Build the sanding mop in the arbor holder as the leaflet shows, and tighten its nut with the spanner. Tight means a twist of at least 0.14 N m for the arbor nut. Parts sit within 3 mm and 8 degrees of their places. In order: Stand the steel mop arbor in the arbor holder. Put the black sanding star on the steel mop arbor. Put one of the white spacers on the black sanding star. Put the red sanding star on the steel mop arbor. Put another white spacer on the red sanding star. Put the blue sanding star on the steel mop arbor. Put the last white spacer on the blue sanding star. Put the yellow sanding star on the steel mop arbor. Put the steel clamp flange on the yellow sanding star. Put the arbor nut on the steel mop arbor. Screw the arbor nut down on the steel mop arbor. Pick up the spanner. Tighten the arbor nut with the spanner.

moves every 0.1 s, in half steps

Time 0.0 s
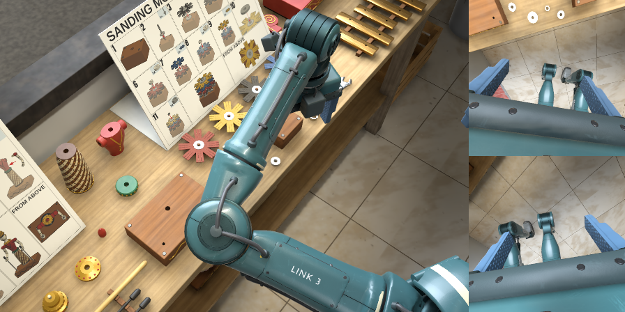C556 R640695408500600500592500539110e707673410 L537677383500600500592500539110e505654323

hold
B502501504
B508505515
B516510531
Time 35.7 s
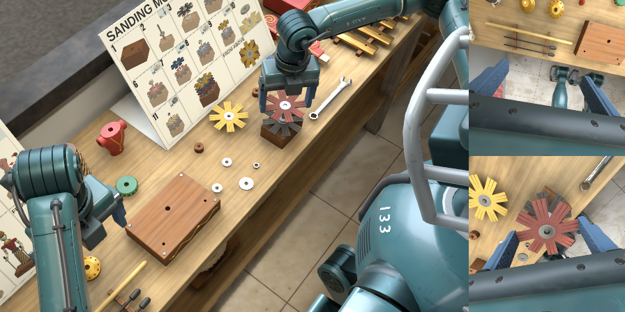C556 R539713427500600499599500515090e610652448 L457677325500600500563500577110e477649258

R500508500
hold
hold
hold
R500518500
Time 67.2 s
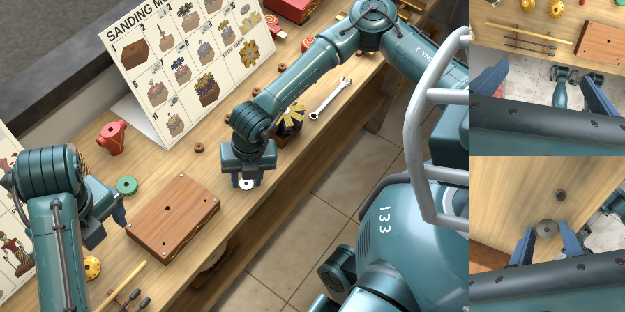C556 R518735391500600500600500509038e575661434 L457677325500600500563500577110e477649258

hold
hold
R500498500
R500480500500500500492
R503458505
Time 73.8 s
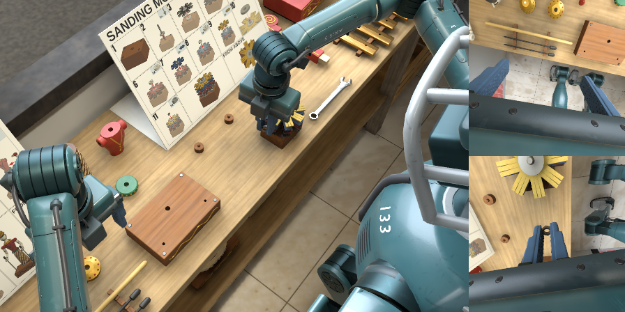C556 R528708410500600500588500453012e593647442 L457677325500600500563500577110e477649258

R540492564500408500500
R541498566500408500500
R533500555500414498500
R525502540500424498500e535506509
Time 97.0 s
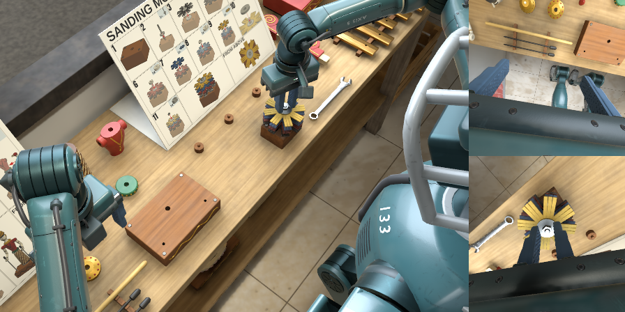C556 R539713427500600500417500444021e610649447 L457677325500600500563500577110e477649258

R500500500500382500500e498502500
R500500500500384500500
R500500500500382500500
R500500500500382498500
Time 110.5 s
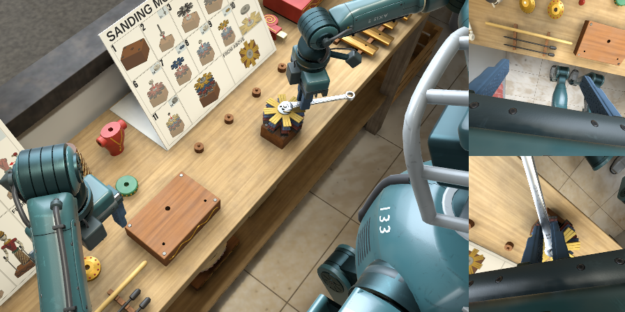C556 R550714429500600500515500401014e621649448 L457677325500600500563500577110e477649258

R502500482500550500500
R500500486500538500500
R500500488500530500500
R499500492500522500500
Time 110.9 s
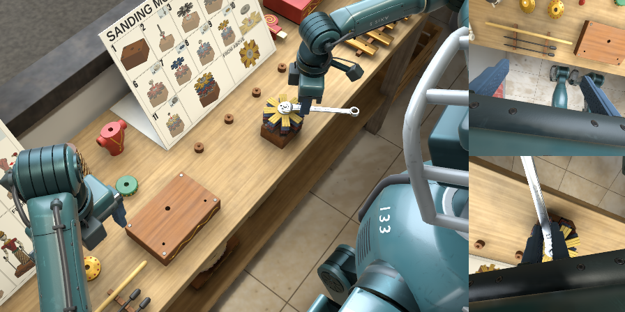C556 R550714426500600500488500401014e620648448 L457677325500600500563500577110e477649258

R499500494500514500500
hold
hold
R500500498500506500500
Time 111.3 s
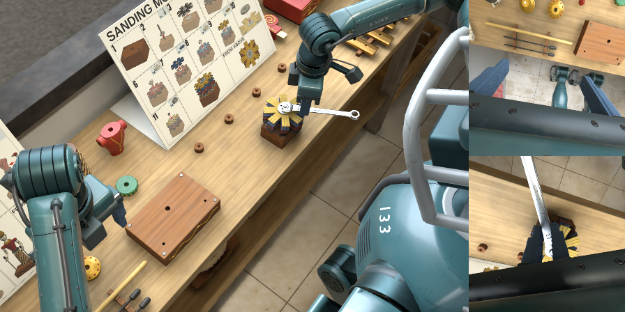C556 R550714426500600500484500401014e620648448 L457677325500600500563500577110e477649258

R499500496500510500500
R499500496500512500500
R499500496500510500500
R499500496500508500500
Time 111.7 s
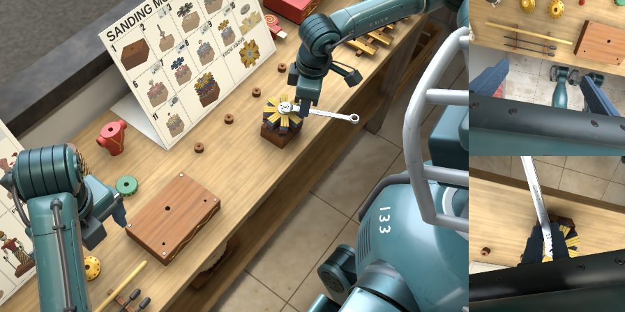C556 R550714425500600500477500403014e619648448 L457677325500600500563500577110e477649258

hold
hold
hold
R499500506500486500500
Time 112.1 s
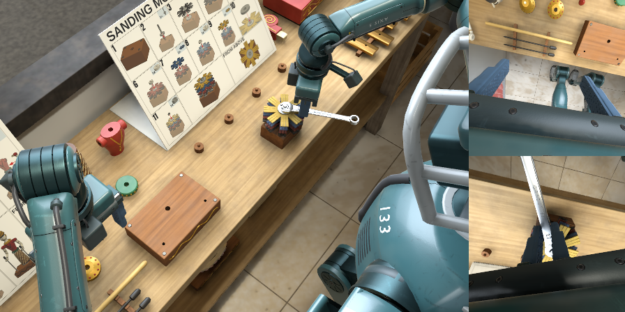C556 R550714425501600500477500403014e619648448 L457677325500600500563500577110e477649258

R501500510500470500500
R500500514500462500500
R500496514500464500500
R499480508500476500500
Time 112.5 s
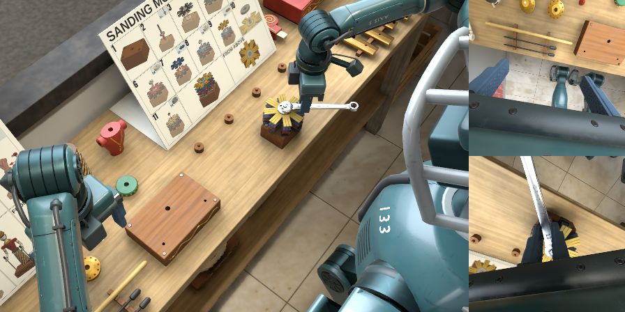C556 R550713428500600500502500400014e620649448 L457677325500600500563500577110e477649258

R499466504500494500500e506482497
R502466512500514500500
R504476529500532500500
R509488552500560500500
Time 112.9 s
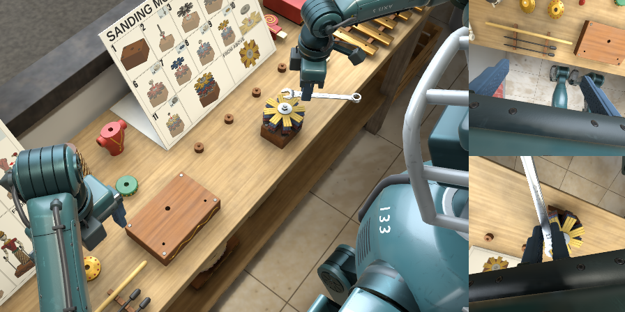C556 R550707432500600500487500401014e622647447 L457677325500600500563500577110e477649258

R513496570502586500500
R517502581502600500500
R523506580502604500500e529500498
R531516569502606500500
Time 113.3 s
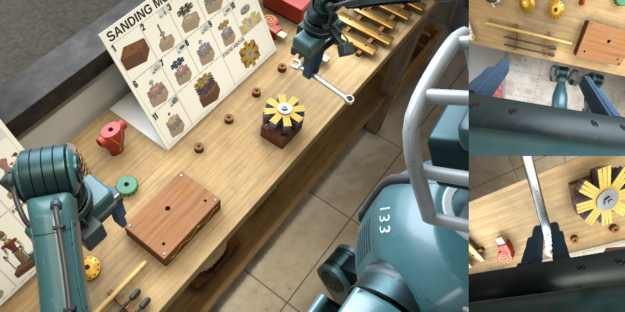C556 R555708448500600500423500437014e628648447 L457677325500600500563500577110e477649258

R537522556502606500500
R549534543500606500500
R556542530500606500500
R562550519500606500500
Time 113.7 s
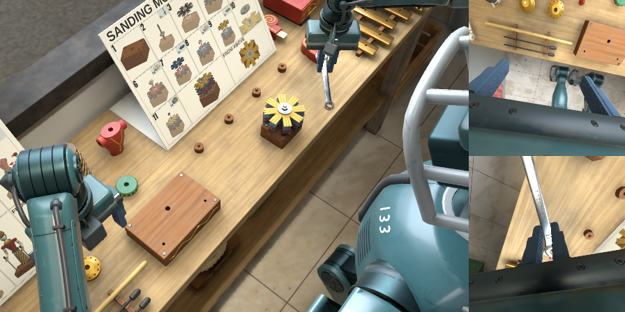C556 R566716457500600500401500511014e638652447 L457677325500600500563500577110e477649258

R565554513500604500500e554522489
R553552509500584500500
R538548505500560500500
R522552503500534498500
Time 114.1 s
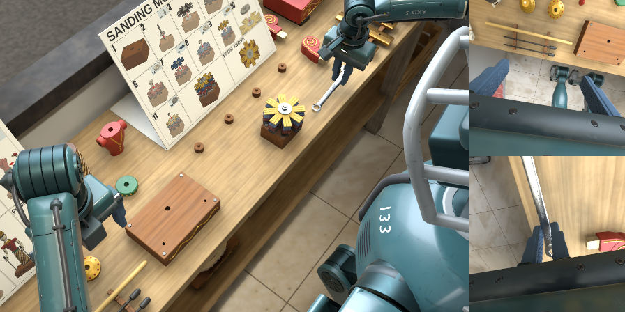C556 R576727458500600500422500562014e647657445 L457677325500600500563500577110e477649258

R508552501
R500544500
R500532500500500502516
R500516498
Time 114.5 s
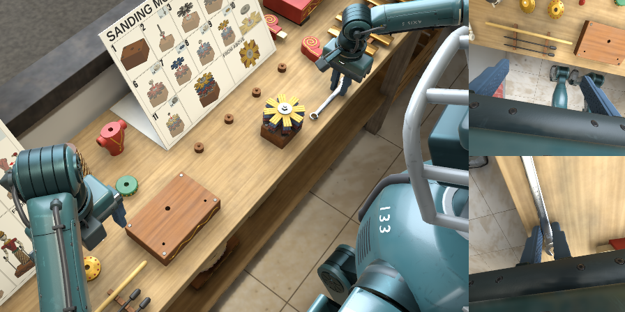C556 R577736458500600500423500564021e646659445 L457677325500600500563500577110e477649258

hold
R500500500
R500498500500500500530
R500486500
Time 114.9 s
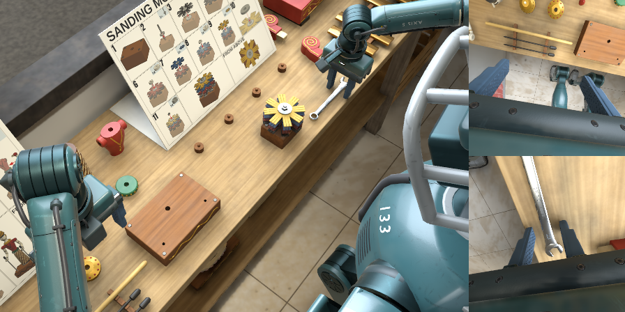C556 R577736458500600500423500564043e646659445 L457677325500600500563500577110e477649258

R500468500
R498444500
R496424497
R493410493
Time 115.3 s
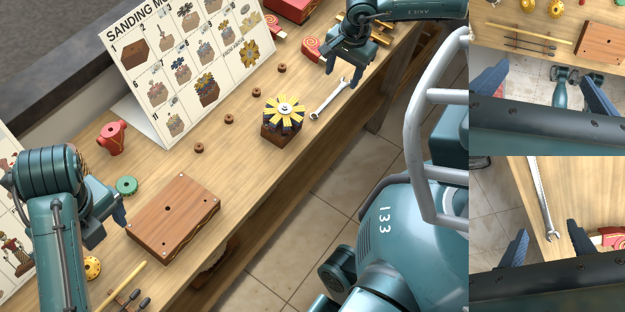C556 R576722458499600500423500564060e648658444 L457677325500600500563500577110e477649258

R489404488e496472497
R490402486500500498500
R490402486
R489410488
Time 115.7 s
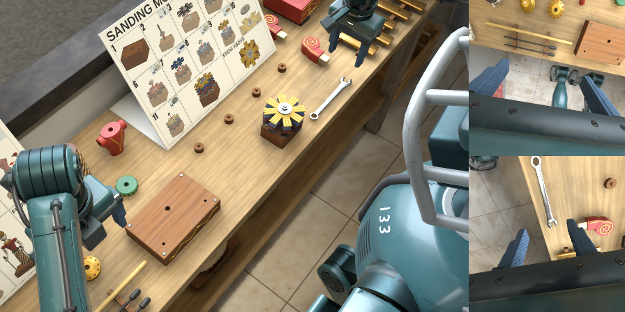C556 R574704455500600500423500564060e648652444 L457677325500600500563500577110e477649258

R489420490
R493440493
R495462495
R498484498
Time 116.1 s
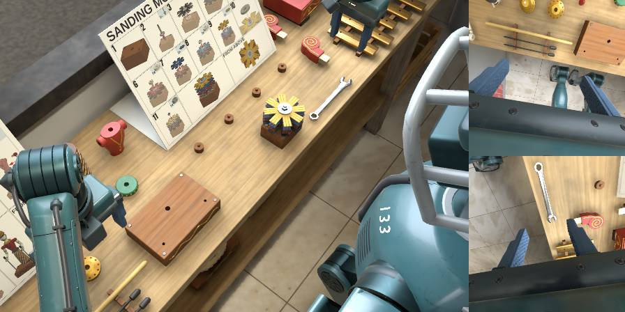C556 R572690453500600500423500564060e645648444 L457677325500600500563500577110e477649258

hold
R500500500
hold
hold
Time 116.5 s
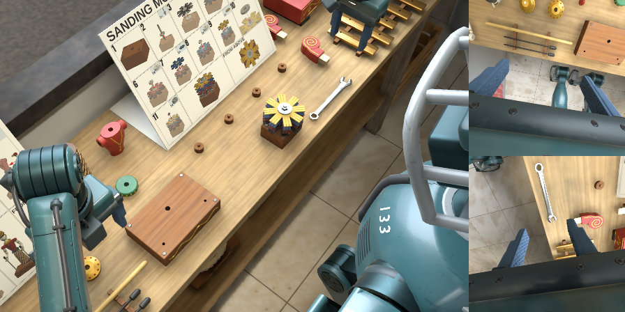C556 R572690453500600500423500564060e645648444 L457677325500600500563500577110e477649258

hold
hold
hold
hold
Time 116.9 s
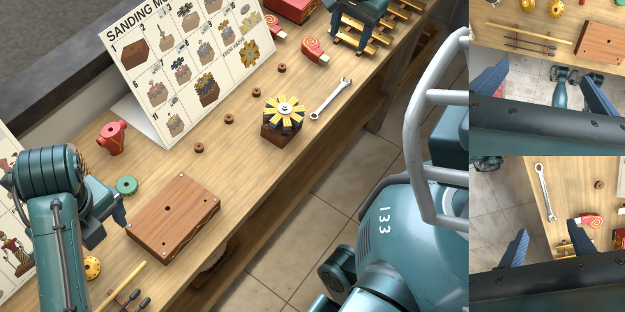C556 R572690453500600500423500564060e645648444 L457677325500600500563500577110e477649258

done
